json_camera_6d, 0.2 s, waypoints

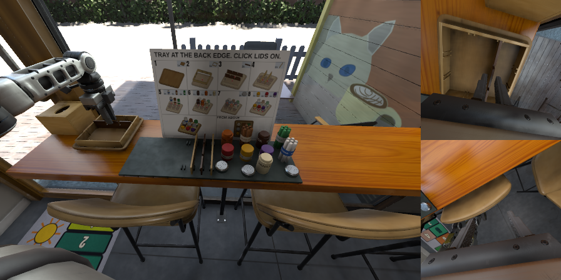R 510 55 269, 0 73 68, 96 20 -22, 70. L -395 -84 607, 0 73 68, 4 -68 73, 18. Base. Head 17 43. Camera 407, 0 -73 -68
{"right": {"position": [0.510, 0.055, 0.269], "rotation": [0.297, -0.650, 0.700, 0.955, 0.203, -0.217], "gripper": 0.070}, "left": {"position": [-0.395, -0.084, 0.607], "rotation": [-0.999, -0.030, 0.031, 0.043, -0.682, 0.730], "gripper": 0.018}, "base": [0.000, 0.000, 0.000], "head": [0.299, 0.750]}

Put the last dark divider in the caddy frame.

{"right": {"position": [0.510, 0.055, 0.269], "rotation": [0.296, -0.650, 0.700, 0.955, 0.203, -0.216], "gripper": 0.070}, "left": {"position": [-0.383, -0.091, 0.580], "rotation": [-0.994, -0.078, 0.082, 0.113, -0.678, 0.726], "gripper": 0.018}, "base": [0.000, 0.000, 0.000], "head": [0.296, 0.750]}
